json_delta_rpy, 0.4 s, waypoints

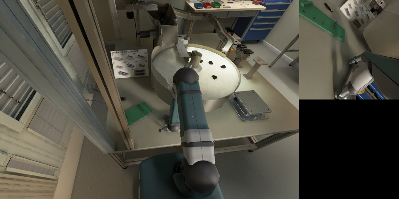R 456 -5 15, 2 -6 -100, 100 4 2, 91, tips 18 -3 124, 24 103 125, 9 104 125. Base. Camera 15 169 918, 62 -5 -79, -8 -100 0

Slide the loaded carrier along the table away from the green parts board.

{"arm": {"position": {"x": -8.7, "y": -63.3, "z": -0.1}, "rotation": {"roll": -5.3, "pitch": 0.3, "yaw": -1.8}, "grip": 0.94, "thumb": {"thumb_x": -9.1, "thumb_y": -1.1, "thumb_z": -0.9}, "index": {"index_x": 0.4, "index_y": -0.6, "index_z": 0.5}, "middle": {"middle_x": -8.6, "middle_y": -4.3, "middle_z": 0.7}}}
